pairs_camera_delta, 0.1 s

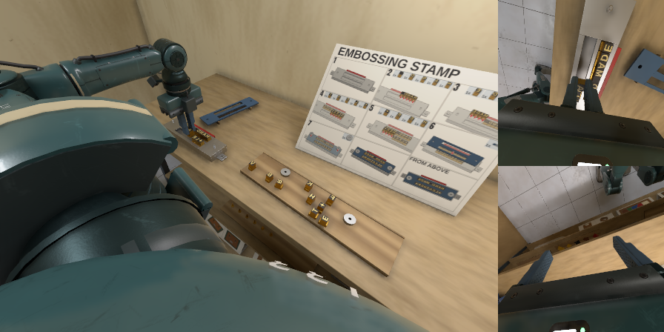R 438 299 -27, 0 68 73, -65 -55 52, 110. L -185 -114 632, 0 69 73, 64 -56 53, 13. Base. Head 49 47. Camera 441, 0 -68 -73

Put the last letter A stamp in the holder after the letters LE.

L: position x=+0 y=+4 z=+4 grip=-13 | base forward=+0 left=+0 turn_left=+0.0
